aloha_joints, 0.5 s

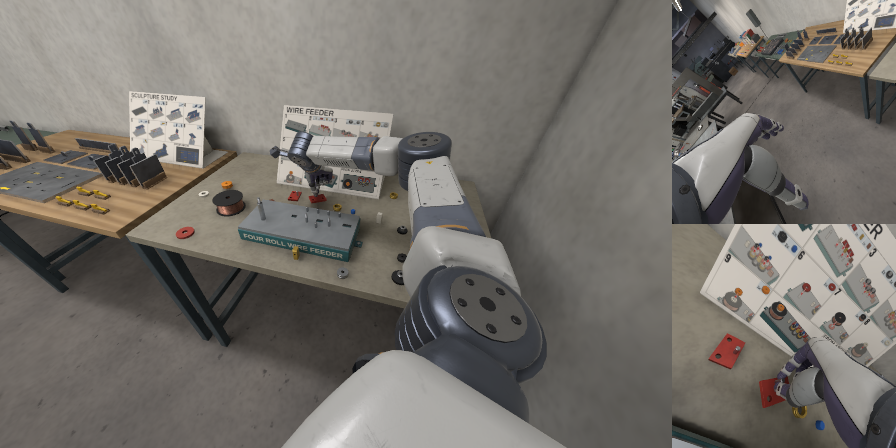R joints 96 67 -106 72 59 -75 84, 580 -623 52, -1 0 -100, 31 -95 -1, 0, tips 14 38 124, 16 56 126, 6 44 69, -10 40 61, -21 39 55. L joints 154 39 -110 52 108 -100 11, 515 367 574, 0 0 -100, -100 0 0, 96, tips 15 12 123, 21 -106 124, 4 -106 125, -13 -107 122, -28 -104 102. Torso joints 636. Base. Head -55 40. Camera 100 -69 507, 45 -63 -64, -81 -58 0
[2.681, 0.674, -1.927, 0.902, 1.886, -1.750, 0.192, 1.00, 0.015, 0.012, 0.123, 0.021, -0.106, 0.124, 0.004, -0.106, 0.125, -0.013, -0.107, 0.122, -0.028, -0.104, 0.102, 1.683, 1.178, -1.858, 1.262, 1.022, -1.303, 1.471, 0.00, 0.014, 0.038, 0.124, 0.016, 0.056, 0.126, 0.006, 0.044, 0.069, -0.010, 0.040, 0.061, -0.021, 0.039, 0.055, 0.636, 0.000, 0.000, 0.000, -0.951, 0.691]

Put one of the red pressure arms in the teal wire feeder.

[2.681, 0.672, -1.927, 0.897, 1.886, -1.751, 0.190, 1.00, 0.015, 0.012, 0.123, 0.021, -0.106, 0.124, 0.004, -0.106, 0.125, -0.013, -0.107, 0.122, -0.028, -0.104, 0.102, 1.761, 1.415, -1.805, 1.457, 1.280, -0.964, 0.548, 0.00, 0.016, 0.051, 0.120, 0.018, 0.042, 0.121, 0.006, 0.044, 0.064, -0.010, 0.041, 0.057, -0.021, 0.040, 0.051, 0.635, 0.000, 0.000, 0.000, -0.950, 0.690]
